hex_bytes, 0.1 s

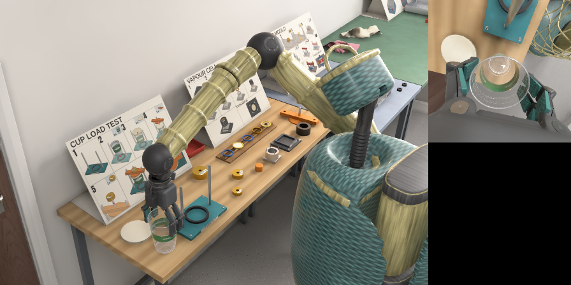R -157 1029 1124, 0 100 -1, 79 -1 -61, 88. Camera 1139, 0 55 83, 100 1 0

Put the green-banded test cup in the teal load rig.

8188046ED8008008003BA
